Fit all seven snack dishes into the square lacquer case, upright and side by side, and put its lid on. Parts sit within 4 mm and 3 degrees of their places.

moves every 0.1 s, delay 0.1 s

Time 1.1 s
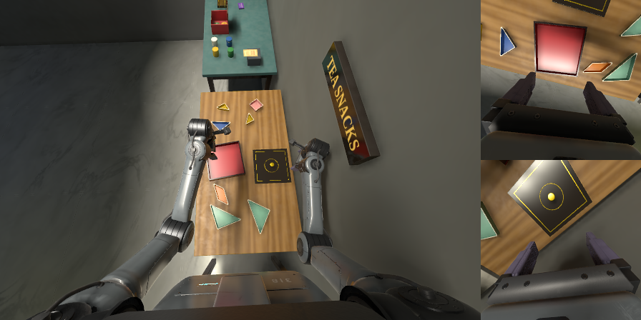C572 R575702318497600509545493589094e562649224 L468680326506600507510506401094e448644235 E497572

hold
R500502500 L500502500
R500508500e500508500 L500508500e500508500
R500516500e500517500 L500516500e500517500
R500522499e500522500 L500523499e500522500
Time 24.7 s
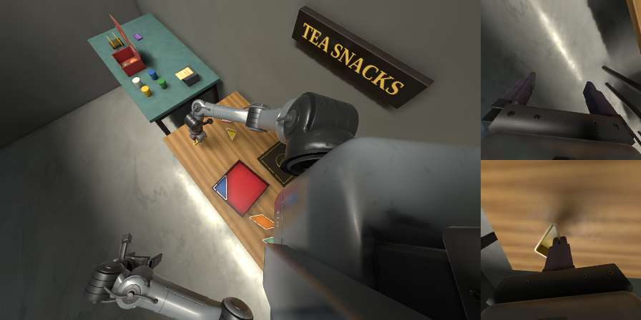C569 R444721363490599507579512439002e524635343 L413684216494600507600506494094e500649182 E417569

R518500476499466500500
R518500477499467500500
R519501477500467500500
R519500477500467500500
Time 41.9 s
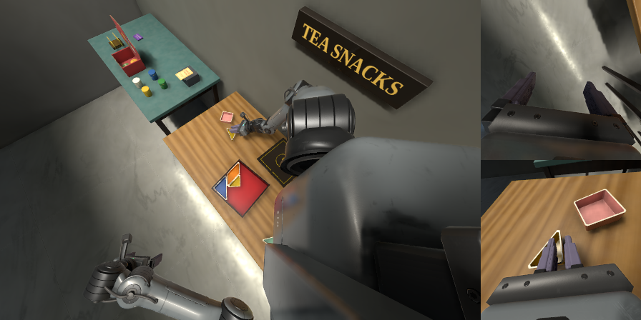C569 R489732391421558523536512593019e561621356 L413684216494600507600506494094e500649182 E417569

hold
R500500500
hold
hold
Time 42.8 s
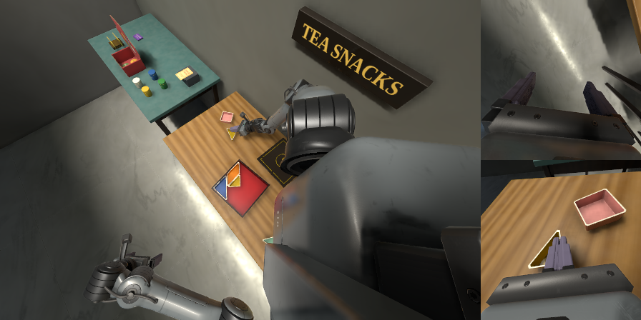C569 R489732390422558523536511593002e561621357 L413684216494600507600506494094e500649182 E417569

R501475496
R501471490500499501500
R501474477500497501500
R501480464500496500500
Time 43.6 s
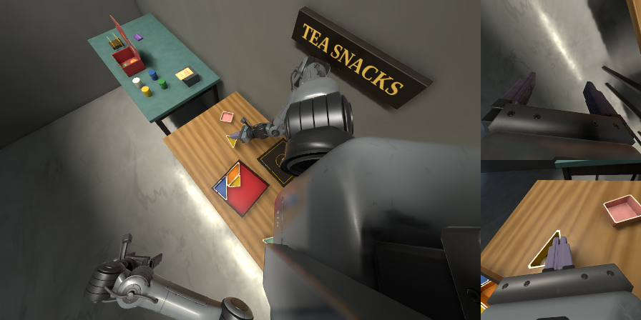C569 R490717366420558517528511595002e564605365 L413685216494600507600506494094e500649182 E417569

R503501446500494500500
R503500446500494500500
R503500445499494500500
R503500446499494500500
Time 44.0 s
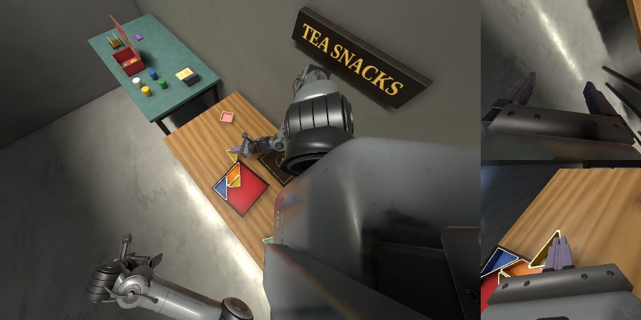C569 R492717342419558510520511597002e568610362 L413684216494600507600506494094e500649182 E417569

R503500446500494501500
R504500445500494501500
R504500445500494500500
R503500446500494500500
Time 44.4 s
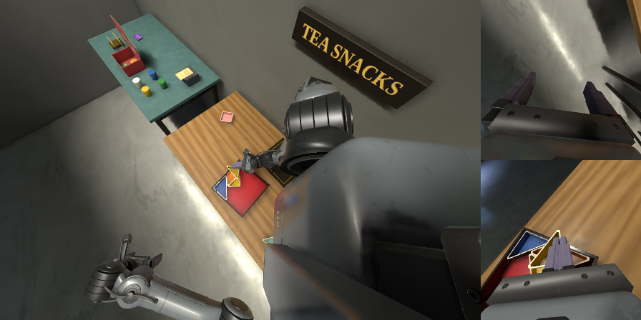C569 R494717318418558502511511599002e571617356 L413684216494600507600506494094e500649182 E417569

R503500446500494500500
R503500445499494500500
R503501446499494500500
R504502449500494500500
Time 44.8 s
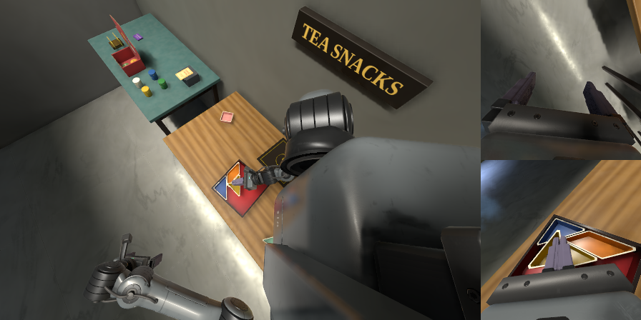C569 R495718294419558495502511599002e574625347 L413684216494600507600506494094e500649182 E417569

R504504455500495500500
R503506465500496500500
R501505478
R500503490499499500500
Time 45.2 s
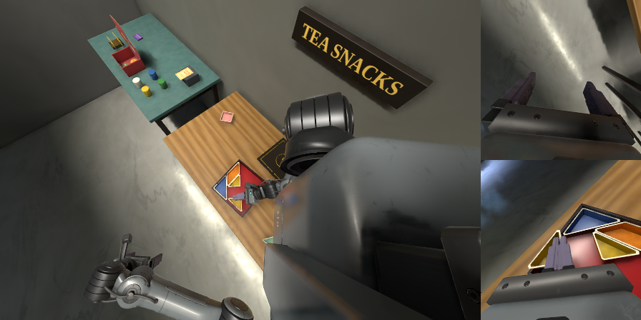C569 R497720276419558490495511599002e575633338 L413684216494600507600506494094e500649182 E417569

R500502497
hold
hold
hold
hold
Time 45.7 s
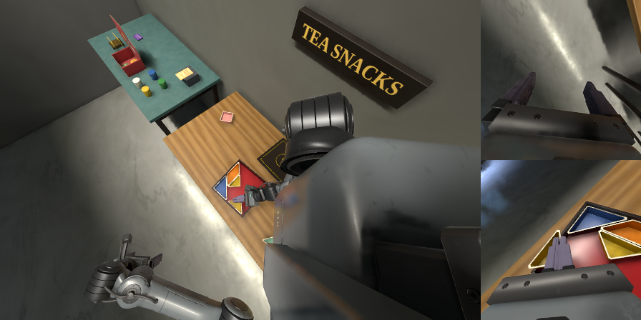C569 R496720274419558489495512599002e575634336 L413684216494600507600506494094e500649182 E417569

R500504500
R500509499
R499513499
R500515500
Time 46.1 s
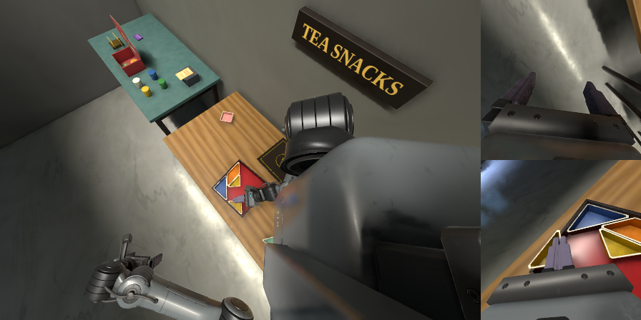C569 R496723274419558489495512599002e575635335 L413684216494600507600506494094e500649182 E417569

R500516500501499499500
R500515500
R499512500500500500500
R500509500
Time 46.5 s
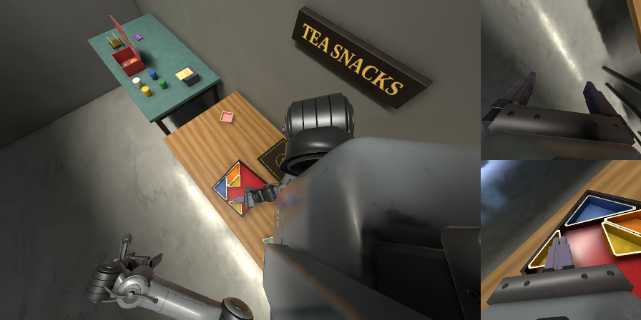C569 R496730274419558489494511599002e574637332 L413684216494600507600507494094e500649182 E417569

R501505500
hold
hold
R500500500
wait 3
R500500500500500500515
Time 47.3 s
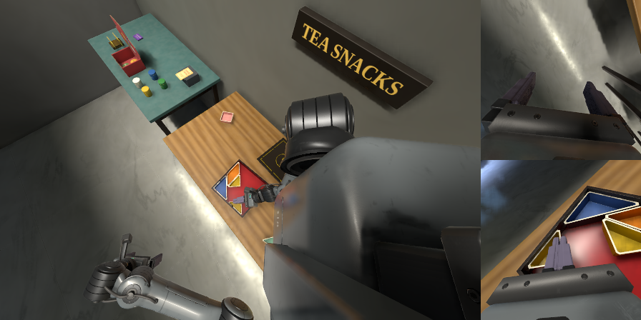C569 R496731274419558489494511599002e573638330 L413684216494600507600506494094e500649182 E417569

hold
hold
hold
hold
hold
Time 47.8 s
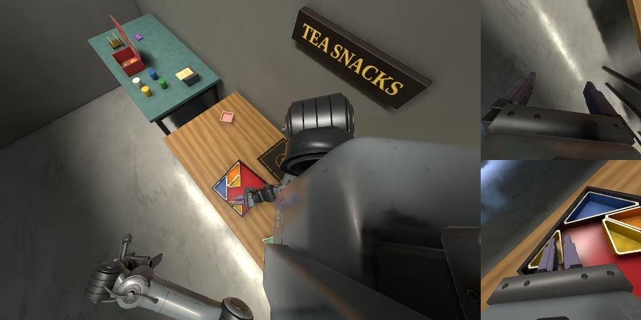C569 R496731274419558489494511599017e573638330 L413684216494600507600506494094e500649182 E417569

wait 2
R500493500
R500485501500501500500
R500477508500503500500
R499473517500506500500
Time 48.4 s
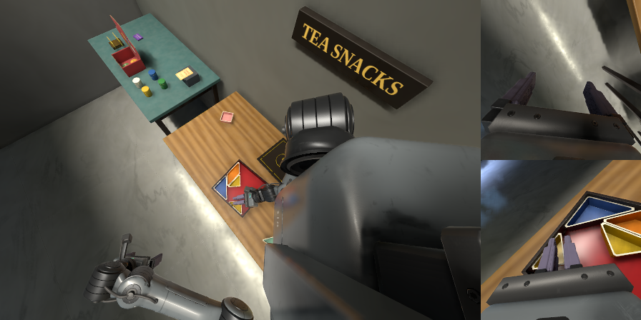C569 R496727275419558490495511599017e574637332 L413684216494600507600506494094e500649182 E417569

R497477531500511500500
R496485543500516500510
R495493553500520501500
R495498558500522501500
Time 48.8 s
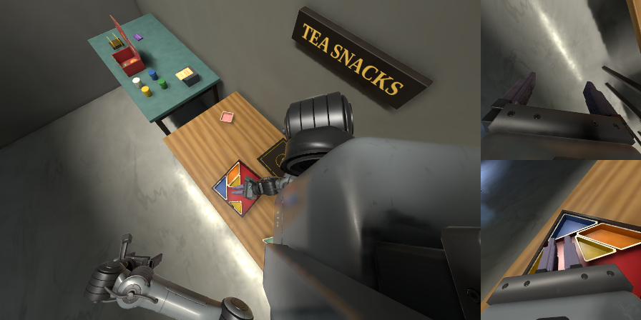C569 R495718290419558505514511598017e577632338 L413684216494600507600506494094e500649182 E417569

R496500560500523500500
R497500559501523500500
R497500559501522500500
R497500558500522500500
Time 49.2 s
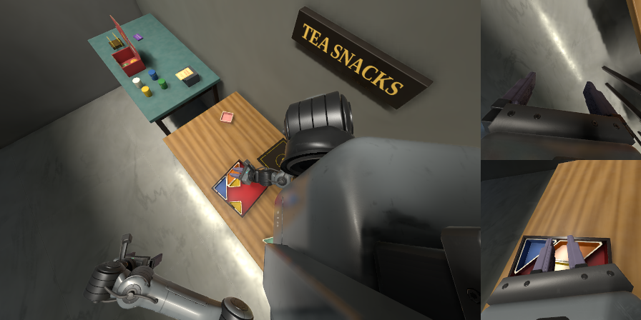C569 R493718316425558532546511588027e579630338 L413684216494600507600506494094e500649182 E417569

R497500559500523500500
R498500558500523500500
R498500558500522500500
R498500558500522500500
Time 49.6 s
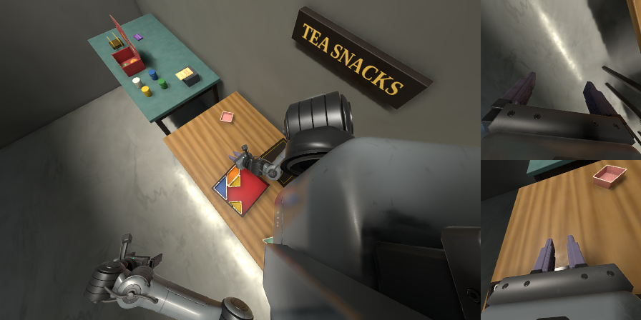C569 R492718342440558555573512567027e578630339 L413684216494600507600507494094e500649182 E417569

R498500557500523500500
R499500556500523499500
R499500556500522499500
R499500557501522500500
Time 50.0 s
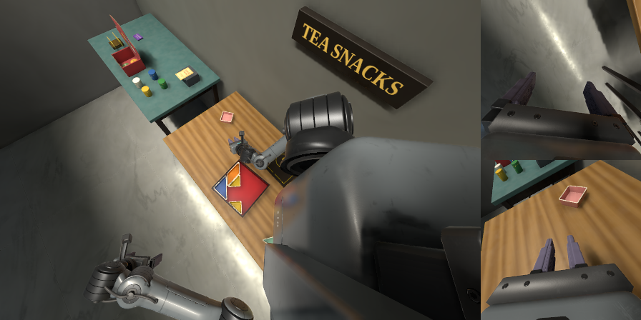C569 R491718367462558572592512538027e574632339 L413684216494600507600507494094e500649182 E417569

R500500556500522500500
R500500554500522500500
R499500554500522500500
R499502552500521500500
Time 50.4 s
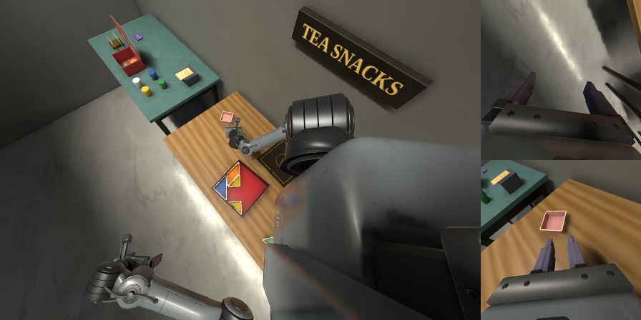C569 R491718392488558581599512506027e566636339 L413685216494600507600507494094e500649182 E417569

R499504545500518499500
R500506535500515499500
R500505522500510500500
R500504510
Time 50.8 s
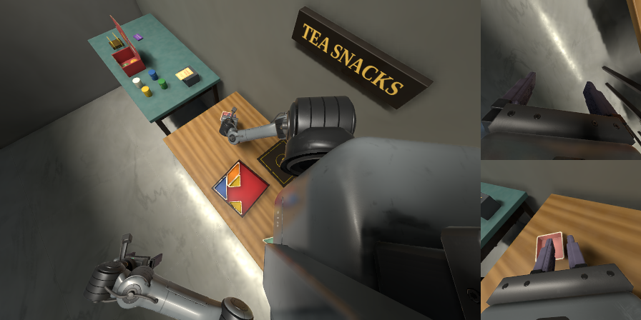C569 R491720410510558581597511480027e552641337 L413684216494600507600507494094e500649182 E417569

R500502503500501500500
hold
R499500500
hold
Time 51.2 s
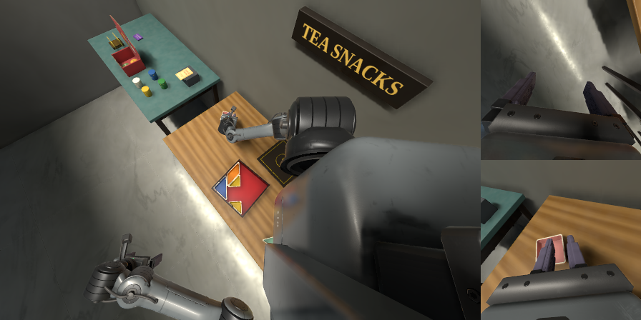C569 R490721412512558581597511478027e549641337 L413684216494600507600507494094e500649182 E417569

hold
hold
R500508504
R500517508
R500521510
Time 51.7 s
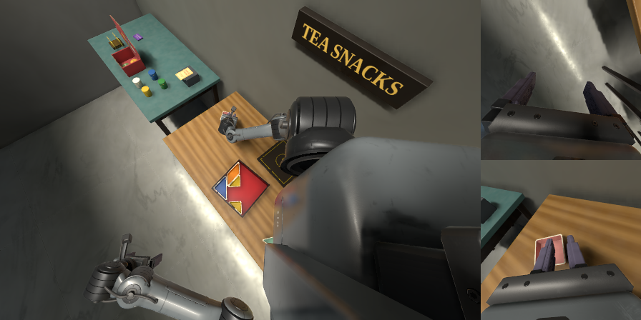C569 R491724413512558581597511478027e548642336 L413685216494600507600506494094e500649182 E417569

R500521510
R500517508
R500511505
R500505502
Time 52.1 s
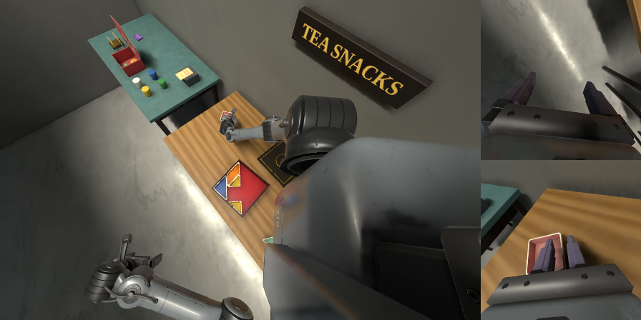C569 R490732417512557581597511478027e539643334 L413684216494600507600507494094e500649182 E417569

hold
R500500500
R500500500500500501474
hold
hold
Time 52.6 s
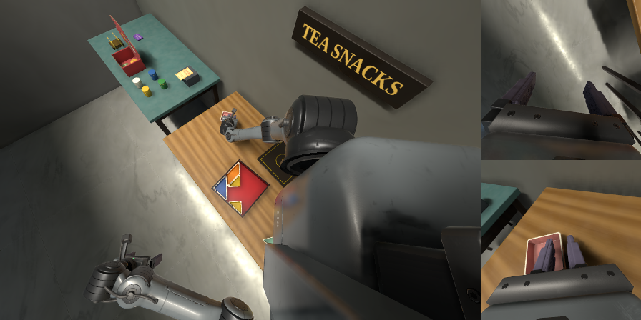C569 R490732418511558581597512478027e538643334 L413684216494600507600506494094e500649182 E417569

hold
hold
hold
hold
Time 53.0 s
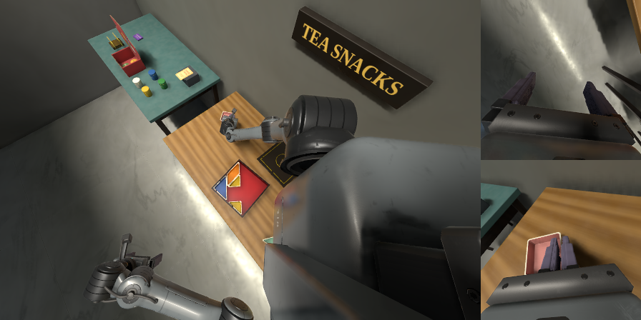C569 R490732418511558581597512478003e538643334 L413684216494600507600506494094e500649182 E417569

hold
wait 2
R500493500
R500485500
R501476501
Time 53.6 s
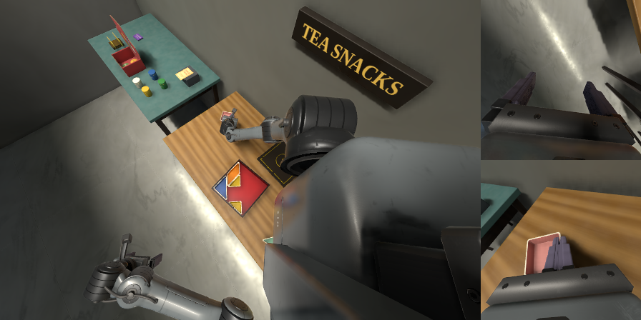C569 R490731417511558581597512478002e539643334 L413684216494600507600507494094e500649182 E417569

R500471501
R500474501
R500481501
R500491500
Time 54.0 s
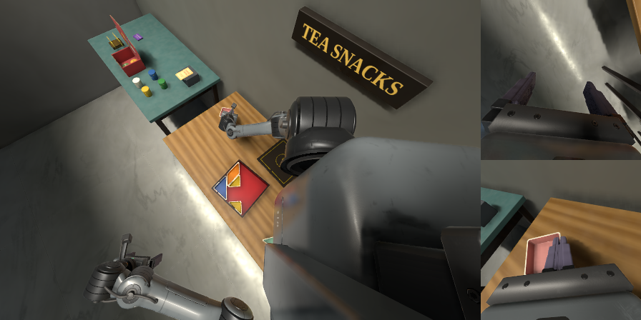C569 R490720418511558581597512478002e548640338 L413684216494600507600506494094e500649182 E417569

hold
hold
hold
B499505495
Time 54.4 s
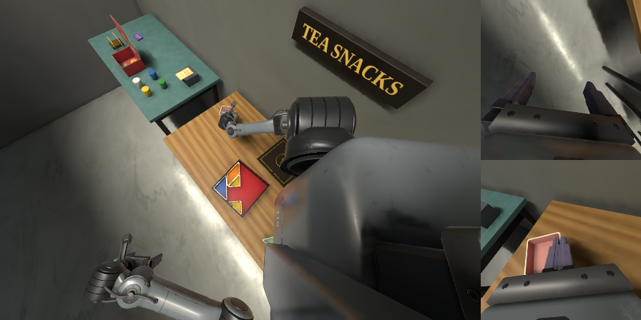C569 R491718418511558581597512478002e550640339 L413684216494600507600506494094e500649182 E417569

B498515486
B496526476
B495536468
B494544460
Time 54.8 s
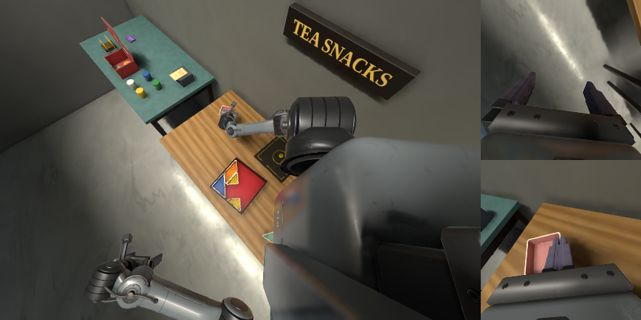C569 R488715420512558581597512477002e545637342 L409681219494600507600506493094e495646185 E417569

B493552453
B493558447
B493562443
B493564440
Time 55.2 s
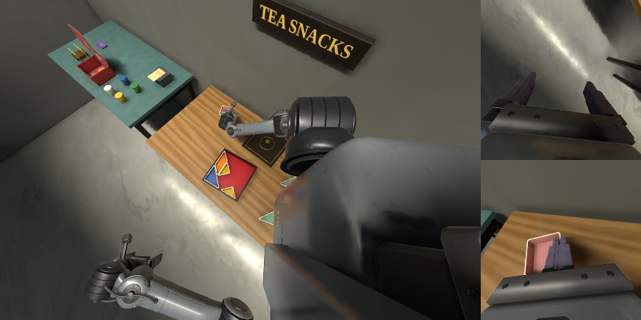C568 R489715420514558580596512475002e543636343 L406681221494600507599506491094e492646186 E417569

B492566439
B492565440
B493563443
B493558446
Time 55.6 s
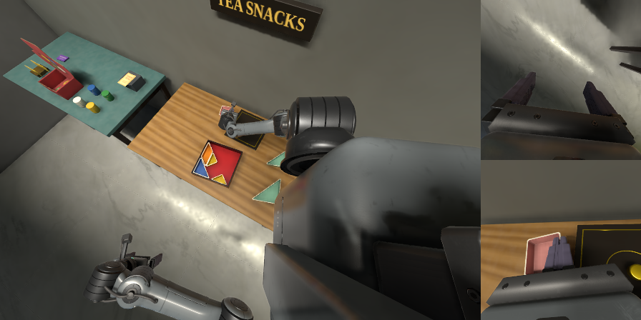C569 R495717418513558580596512475002e549639342 L412684219494600507599506492094e498648185 E417569

B494553451
B494546458
B495537466
B496527474
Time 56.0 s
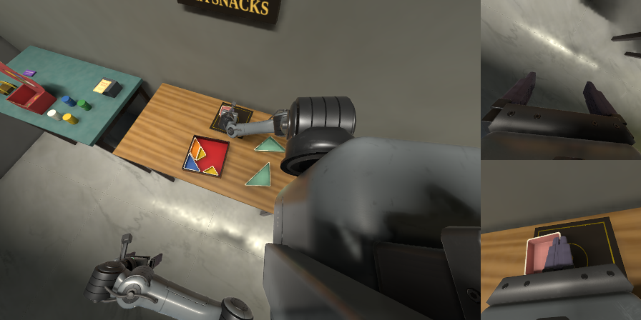C568 R489715421513558581596512476002e545637344 L408681220494600507600506492094e494646186 E417569

B498517483
B499507493
hold
hold
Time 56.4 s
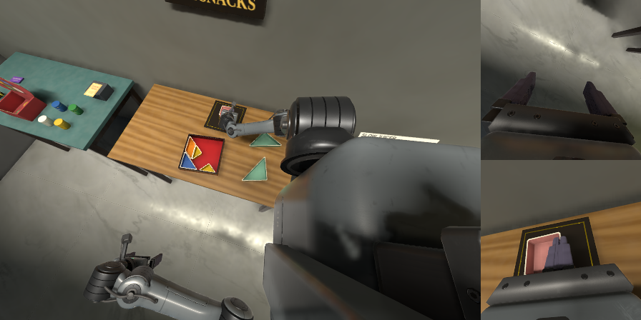C569 R485713417511558581597512478002e544635339 L408679215494600507600506494094e494644181 E417569

hold
hold
hold
hold
R499499498500499500500
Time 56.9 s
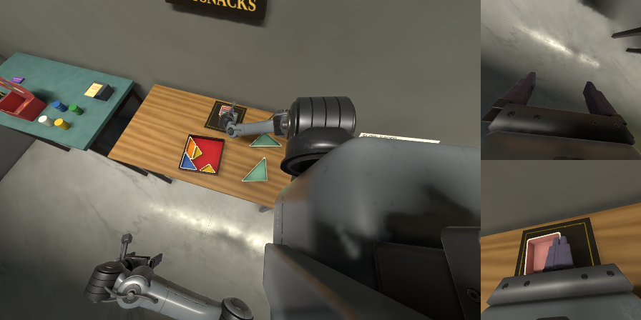C569 R485713417511558581597512478002e544635339 L408680215494600507600506494094e494644181 E417569

R496498494500498500500
R491498485500495500500
R486499475500492500500
R481500465500489500500
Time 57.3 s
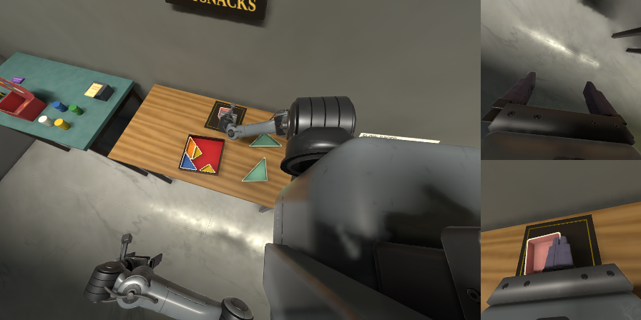C569 R482712412507558581598512483002e546634339 L408680215494600507600506494094e494644181 E417569

R477500458500486500500
R475500455500485500500
R474500454500485500500
R473500454500485500500e497503496
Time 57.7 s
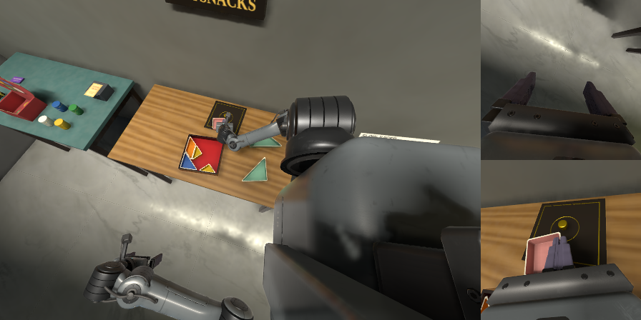C569 R472712394490558581599512504002e549634339 L408680215494600507600506494094e494644181 E417569

R474500453500485500500
R474500452500485500500
R474500453500485500500
R474500454500485500500
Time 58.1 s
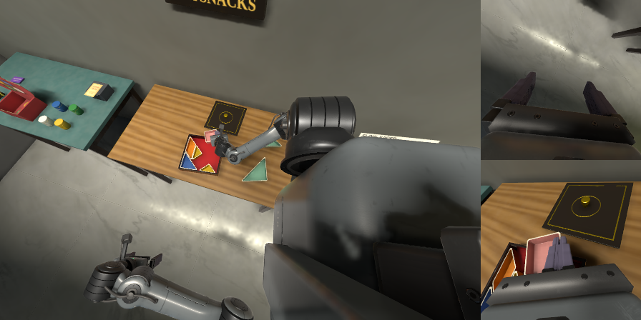C569 R461713373472558576596511527002e547635338 L408680215494600507600506494094e494644181 E417569

R475500453500485500500
R475502453500485500500
R476503455500486500500
R480504462500488500500
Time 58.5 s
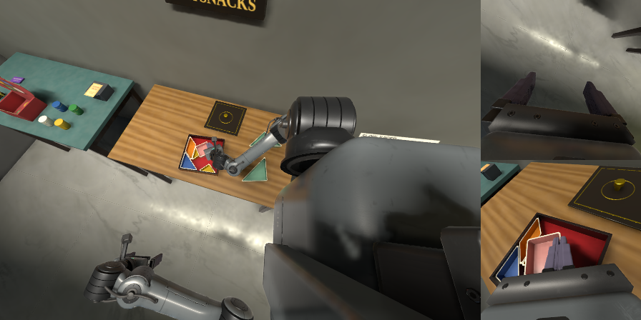C569 R450713352455558568587511548002e543637334 L408680215494600507600506494094e494644181 E417569

R484506470500490501500
R490506482500494500500
R495504491500497500500
hold
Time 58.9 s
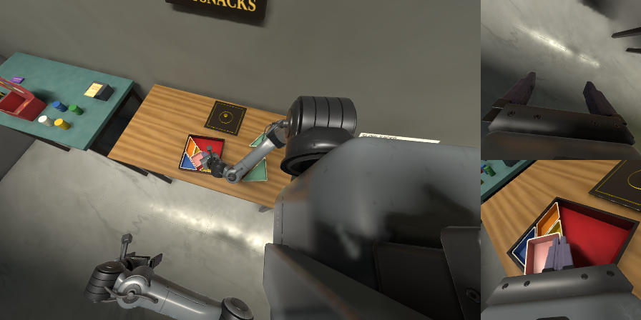C569 R444715341447558562581511558002e540640331 L408680215494600507600506494094e494644181 E417569

hold
hold
hold
hold
R500504500
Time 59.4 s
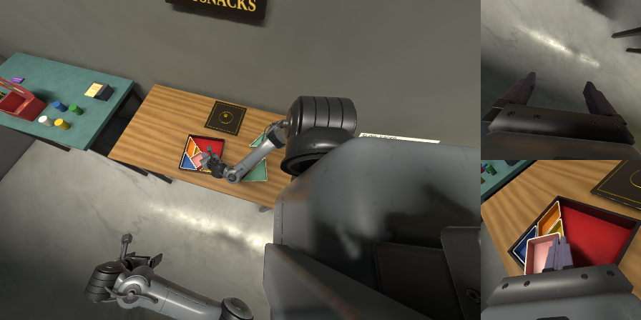C569 R444715340447558562580511558002e540640330 L408680215494600507600506494094e494644181 E417569

R499509500
R499513500
R500515500
R500515499
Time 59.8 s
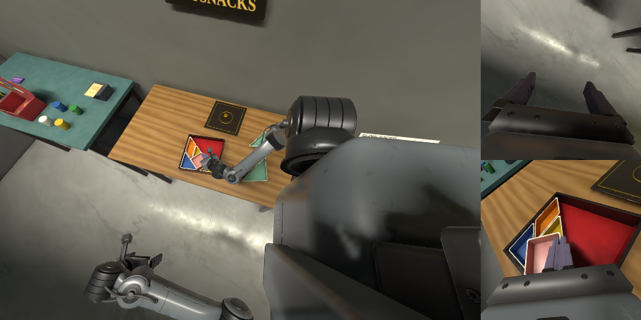C569 R444720341447558562580511558002e539641329 L408680215494600507600506494094e494644181 E417569

R500514500
R500512500
R500509500
hold
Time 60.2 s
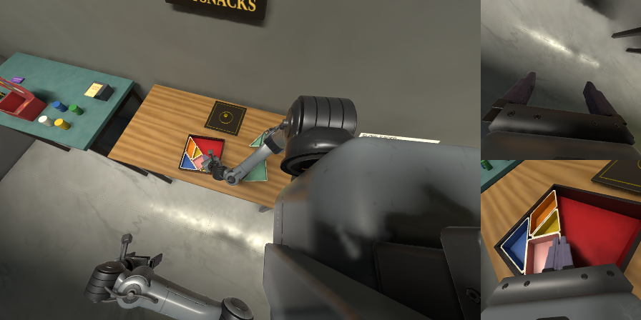C569 R444726340447558562580511558002e537642325 L408680215494600507600506494094e494644181 E417569

R500501500
hold
hold
R500501500500500500514
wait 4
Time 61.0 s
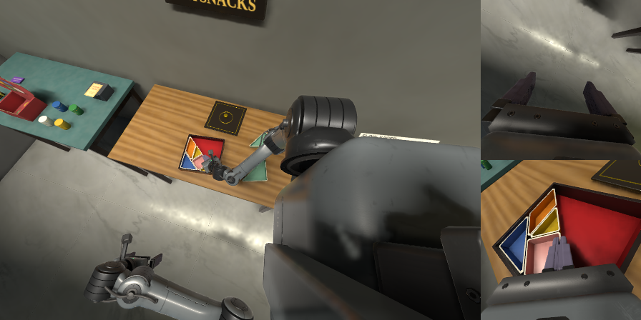C569 R444726340447558562580511558005e537643325 L408680215494600507600506494094e494644181 E417569

R500500500
hold
hold
R500493500
R501485500
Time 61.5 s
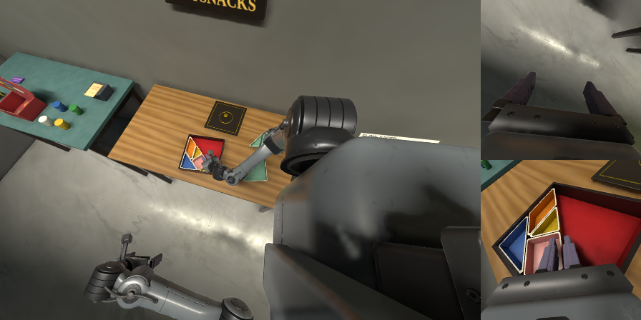C569 R444726340447558562580511558016e537643325 L408680215494600507600506494094e494644181 E417569

R506478503
R512474505500499500500
R523477509
R534484512500498500511
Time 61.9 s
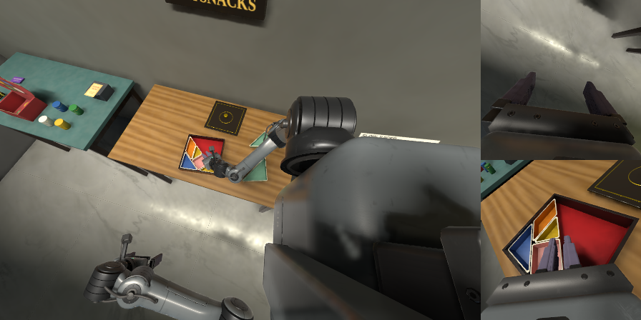C569 R447716342446558561580512559016e541640331 L408680215494600507600506494094e494644181 E417569

R543492515500498500500
R548498517500498500500
R549500518500498500500
R549500518500498500500
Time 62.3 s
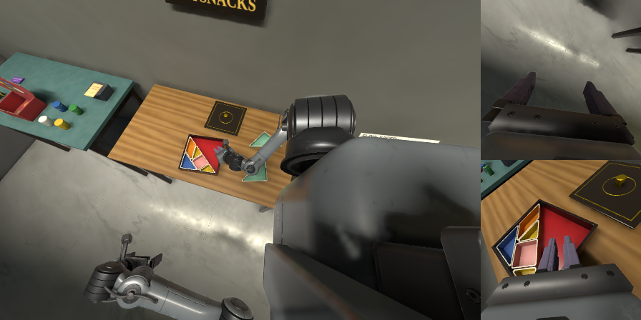C569 R467713348445558560578512561021e554631342 L408680215494600507600506494094e494644181 E417569

R548500518500498500500
R549501517501498500500
R549501517501498500500
R549500517500498500500
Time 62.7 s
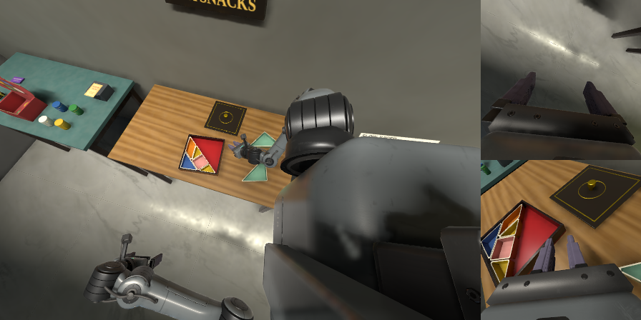C569 R488713356443558558576511564027e564619350 L408680215494600507600506494094e494644181 E417569

R549500518500498500500
R548500518500498500500
R549500517500498500500
R549500517500498500500
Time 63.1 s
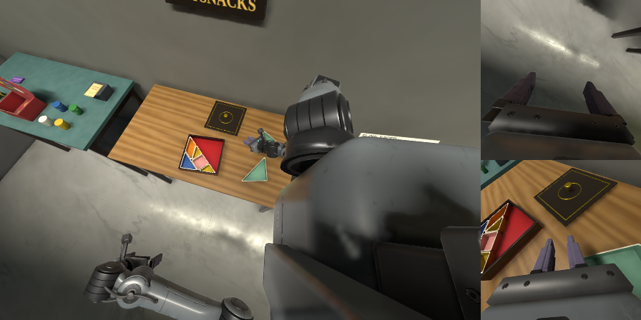C569 R510713364441558556574512566027e571609355 L408680215494600507600506494094e494644181 E417569

R549501517500498500500
R549501518501498500500
R548501517501498500500
R546503516500498500500
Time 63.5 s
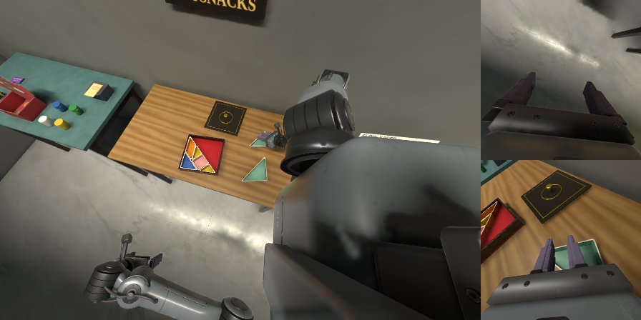C569 R532713372439558554571511569027e576603356 L408680215494600507600506494094e494644181 E417569

R540505514
R531506511500499500500
R519505506
R509504503
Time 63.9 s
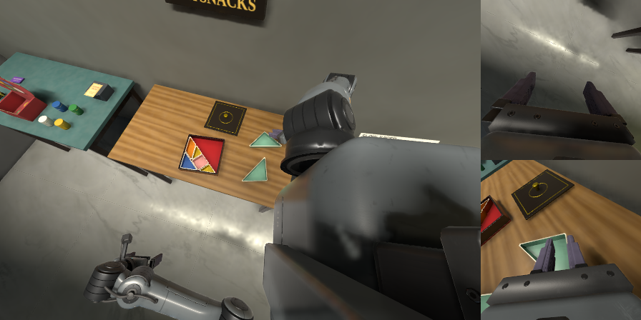C569 R548715377437558552570512571027e581604352 L408680215494600507600506494094e494644181 E417569

R503502502
hold
hold
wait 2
R496509502
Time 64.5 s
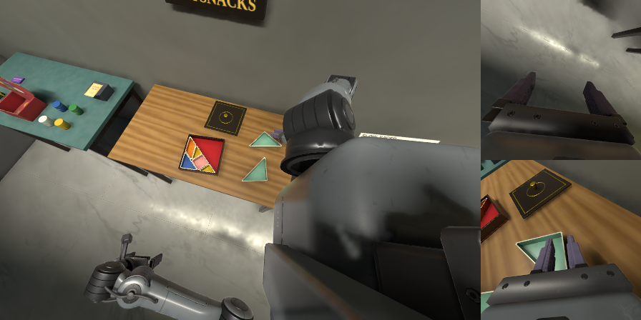C569 R549716378438558552570511571027e581604351 L408680215494600507600506494094e494644181 E417569

R492517505
R489521506
R490521507
R493517505
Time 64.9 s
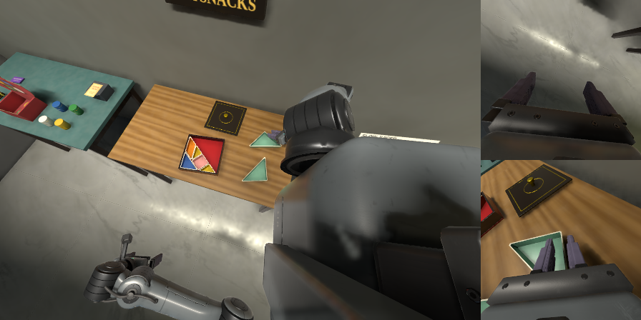C569 R545723380437558552570512571027e580610348 L408680215494600507600506494094e494644181 E417569

R496512503
hold
hold
R501500500
